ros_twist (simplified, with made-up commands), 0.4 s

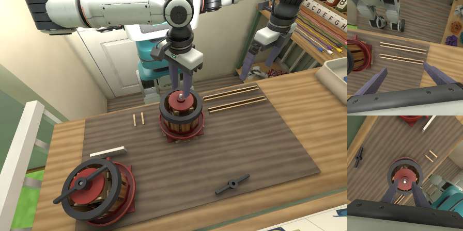R 429 -19 251, 0 0 -100, -88 -47 0, 46. L 401 301 230, 0 0 -100, -28 96 0, 128. Base. Camera 788 -119 664, -53 10 -84, 26 96 -5

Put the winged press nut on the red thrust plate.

right_twist: {linear: {x: 0.000, y: 0.000, z: 0.009}, angular: {x: 0.00, y: 0.00, z: 0.00}}
right_gripper: {position: 0.046}
left_twist: {linear: {x: 0.000, y: 0.000, z: 0.000}, angular: {x: 0.00, y: 0.00, z: 0.00}}
left_gripper: {position: 0.128}
cmd_vel: {linear: {x: 0.000, y: 0.000}, angular: {z: -0.003}}
